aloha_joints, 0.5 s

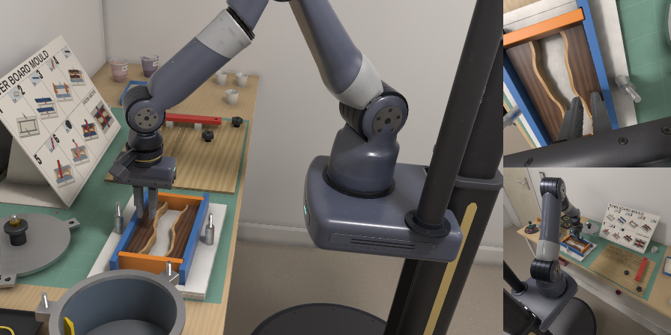R joints -22 46 86 0 48 -67, 500 174 883, 1 0 -100, 100 -2 1, 14. Torso joints 523. Base. Camera 277 1021 1501, 2 -86 -50, -99 -7 8
[-0.377, 0.800, 1.498, -0.005, 0.838, -1.166, 0.13, 0.523, 0.000, 0.000, 0.000]

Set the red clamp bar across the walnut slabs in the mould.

[-0.346, 0.712, 1.501, -0.005, 0.925, -1.147, 0.49, 0.523, 0.000, 0.000, 0.000]
